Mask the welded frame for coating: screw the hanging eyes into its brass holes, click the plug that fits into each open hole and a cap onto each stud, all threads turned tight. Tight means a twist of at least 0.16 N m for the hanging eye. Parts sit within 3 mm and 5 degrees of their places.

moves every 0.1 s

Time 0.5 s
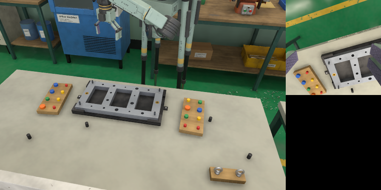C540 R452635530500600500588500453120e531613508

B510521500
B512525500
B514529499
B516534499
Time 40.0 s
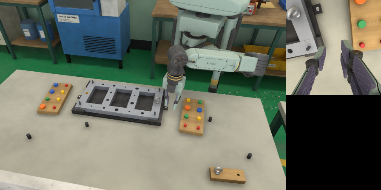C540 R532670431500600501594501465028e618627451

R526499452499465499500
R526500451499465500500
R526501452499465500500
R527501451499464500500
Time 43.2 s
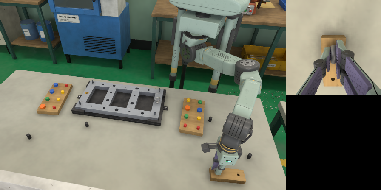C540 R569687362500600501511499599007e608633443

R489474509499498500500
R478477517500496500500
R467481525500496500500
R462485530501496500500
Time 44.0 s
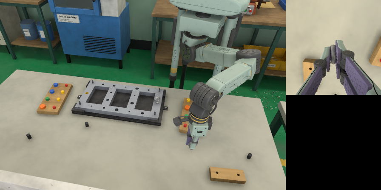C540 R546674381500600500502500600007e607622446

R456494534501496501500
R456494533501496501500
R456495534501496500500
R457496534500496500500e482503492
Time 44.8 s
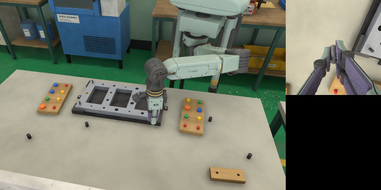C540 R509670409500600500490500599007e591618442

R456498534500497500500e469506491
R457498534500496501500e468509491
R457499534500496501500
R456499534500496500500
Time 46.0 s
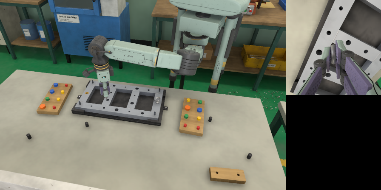C540 R451670454501600500472500596007e540620443

R457503534500496501500
R457505534500496501500
R457507533500496501500
R460509531500496501500
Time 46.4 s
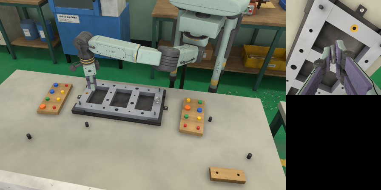C540 R433672468500600500466500594007e521622452

R469512525500497500500
R479513517499498501500
R490508507
hold
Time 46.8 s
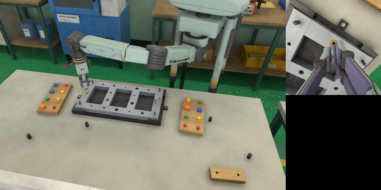C540 R424676476500600500463500593007e512624458

R500500499
hold
hold
hold
R500506501
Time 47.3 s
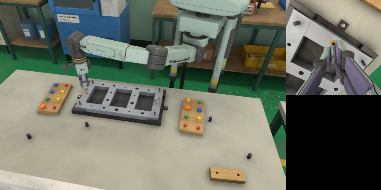C540 R423676476500600500463500593007e512624458

R500511501
R500513501
R500510500
R500508500
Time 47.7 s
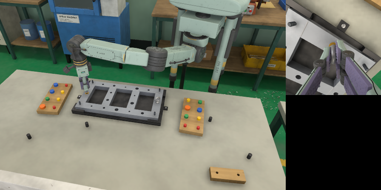C540 R423681476500600500463500593007e512626457

R500507500
R500506500
R500505500
hold
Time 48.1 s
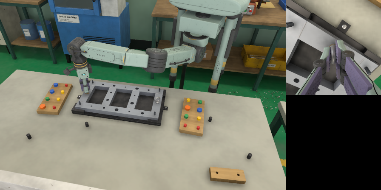C540 R423683476500600500463500593007e512628457

hold
R500502501500507500500
R500501501500517500500
R500501501500532500500
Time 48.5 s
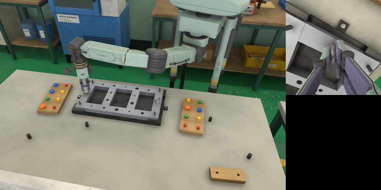C540 R423683476500600500474500597007e512628457

R500502501500544500500
R500502501500550500500
R500502501500552500500
R500502501500552500500
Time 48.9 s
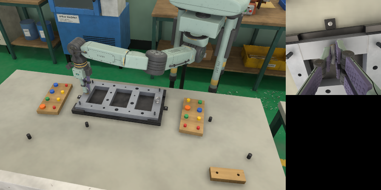C540 R423683476500600500540500591007e511630456

R500502501500551500500
R501502501500551499500
R501502501500553499500
R501502501500552500500
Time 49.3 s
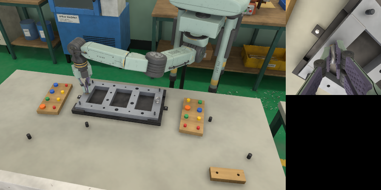C540 R423683476500600500592500540007e511633456

R501502501500552500500
R501502500500552499500
R501502500500553499500
R501502500500552500500
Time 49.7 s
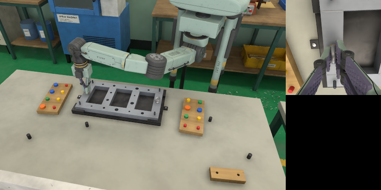C540 R424683476500600500597500477007e511634455

R501502500500552500500
R500502500499552500500
R500502500499552500500
R500502500500552500500
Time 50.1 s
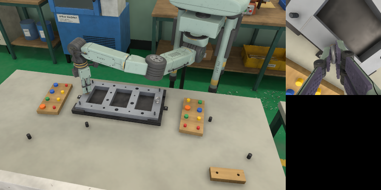C540 R424684476500600500547500412007e511636455

R500502500500549500500
R500502500500531500500
R500501500500512500500
hold
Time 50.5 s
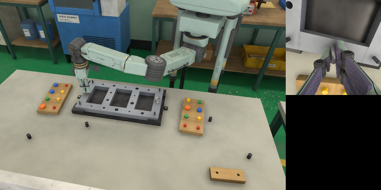C540 R424684476500600500503500400007e511637455

hold
R500501500500497500534
R499500500500493500500
R499500500500486500500
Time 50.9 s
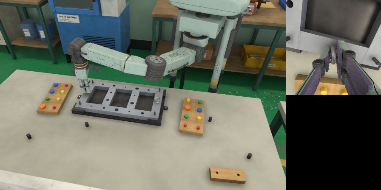C540 R424684476500600500508500400014e511637455

R500499500500478500500
R500499500500463500500
R500499500500451500500
R500500500500444500500
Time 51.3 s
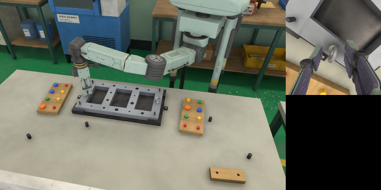C540 R424683476500600500555500416042e511636455

R500501500500444500500
R500500500500443500500
R500500500500443500500
R500500500500442500500
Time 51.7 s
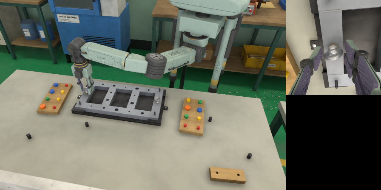C540 R424683476500600500598500482042e511634456

R500500500500442500500
R500500500500442500500
R500500500500443500500
R500500500500443500500
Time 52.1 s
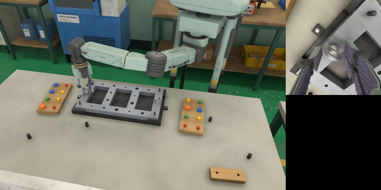C540 R424684476500600500579500561042e511631456

R500499500500443500500
R500500500500443500500
R500500500500442500500
R500500500500443500500
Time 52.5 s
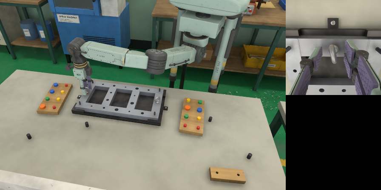C540 R424684476500600500508500600042e512629457

R500500500500443500500
R500500500500442500500
R500500500500443500500e502497500
R500500500500443500500
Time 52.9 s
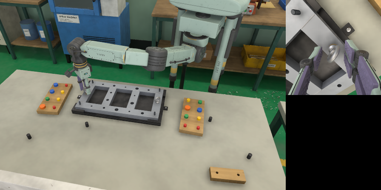C540 R424683476500600500432500574042e512626457

R500500500500442500500
R500500500500443500500
R500500500500442500500
R500500500500443500500
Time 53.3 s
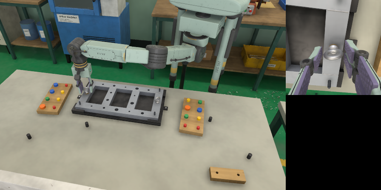C540 R424684476500600500400500509042e512623458

R500500500500444500460
R500499500500442500460
R500499500500446500460
R500500500500467500500
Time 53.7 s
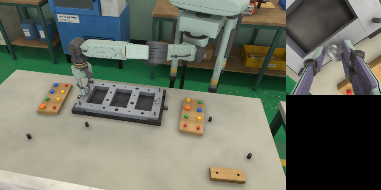C540 R424683476500600500431500427029e513619460

R500500500500490500500
R501501500500505500500
R501500500500513500500
R500500500500521500500
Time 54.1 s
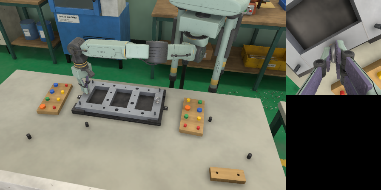C540 R424684476500600500433500426008e513619460

R500500500500531500500
R500500500500542500500
R500500500500551500500
R500500500500554500500
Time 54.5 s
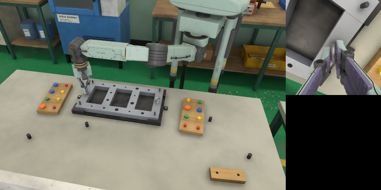C540 R424684476500600500404500473007e512622459

R500500500500557500500
R500500500500556500500
R500500500500557500500
R499500500500555500500
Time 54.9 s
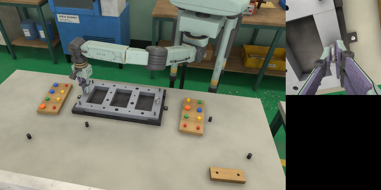C540 R424684476500600500414500551007e512625458

R499500500500557500500
R499500500500556500500
R500500500501556500500
R500500500501556500500
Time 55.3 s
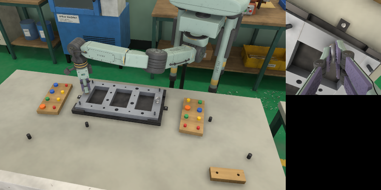C540 R424684476500600500479500598007e512629457

R499500501500555500500
R499500501500556500500
R499500501500556500500
R500500501501555500500
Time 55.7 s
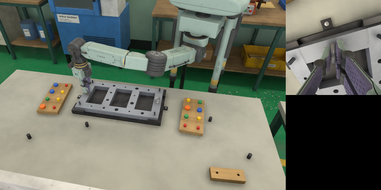C540 R424684476500600500547500588007e511631456

R500500501501557500500
R500500501500557500500
R500500501500556500500
R500500501500556500500
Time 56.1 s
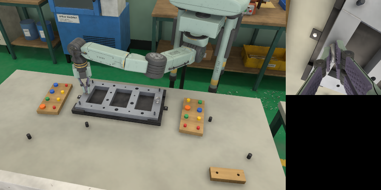C540 R424684476500600500598500517007e511634455

R500500501500556500500
R500500501500556500500
R501500501500557500500
R501500501500557500500
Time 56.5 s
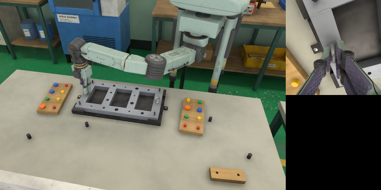C540 R423684476500600500581500441007e511635455

R501500501500557500500
R501500501500556500500
R501500501500552500500
R501500501500534500500
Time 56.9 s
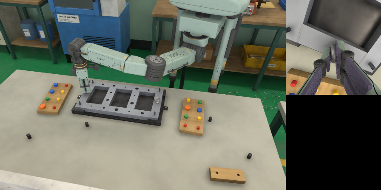C540 R423684476500600500515500401007e510637455

hold
hold
hold
R501500500500497500534
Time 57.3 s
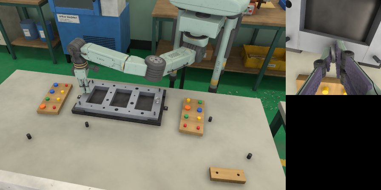C540 R423684476500600500503500400007e510637455

R501500500500493500500
R501500500500486500500
R501500500500477500500
R500500500500463500500
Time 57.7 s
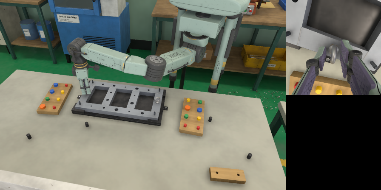C540 R424684476500600500522500402031e511637455

R500500500500450500500
R500500500500444500500
R500500500500443500500
R500500500500442500500
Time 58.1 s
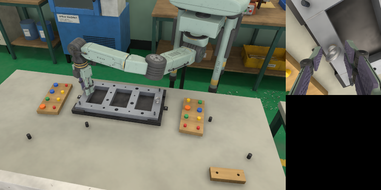C540 R424684476500600500584500445042e511635455

R500500500500443500500
R500500500500443500500
R500500500500443500500
R500500500500443500500
